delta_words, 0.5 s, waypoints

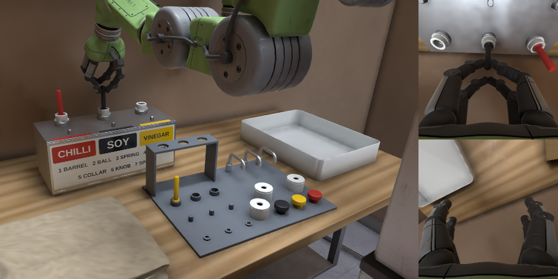R 73 244 1232, 0 100 0, -98 0 -22, 126, tips 18 -74 147, 18 74 147, -18 74 147, -18 -74 147. L -271 264 957, -24 91 34, -81 0 -58, 7, tips 18 10 147, 18 -13 147, -18 -6 146, -18 5 146. Base. Camera 501, 3 39 92, 100 -6 0

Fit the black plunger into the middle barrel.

R right 0 tipaway 0 L right 1 away 1 open 14t500510499i500491499m500488500r500512500 B500500500
